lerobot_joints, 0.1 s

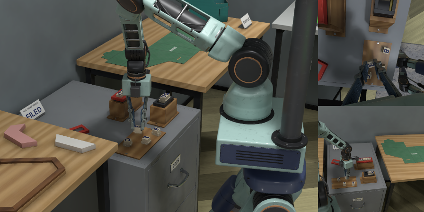R joints 7 60 -40 105 61 39 2, 405 -291 773, 0 0 -100, -100 -9 0, 21. Torso joints 379. Base. Camera 40 1317 1694, 16 -87 -46, -98 -18 0
{"j1.pos": 6.6, "j2.pos": 59.9, "j3.pos": -40.0, "j4.pos": 105.2, "j5.pos": 60.6, "j6.pos": 39.4, "j7.pos": 1.6, "grip.pos": 15, "t1.pos": 379.1, "forward.pos": 0.0, "left.pos": 0.0, "turn_left.pos": 0.0}

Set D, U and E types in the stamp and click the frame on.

{"j1.pos": 10.8, "j2.pos": 55.9, "j3.pos": -38.7, "j4.pos": 104.3, "j5.pos": 52.8, "j6.pos": 40.4, "j7.pos": -21.4, "grip.pos": 12, "t1.pos": 378.2, "forward.pos": -0.2, "left.pos": 0.1, "turn_left.pos": 0.0}
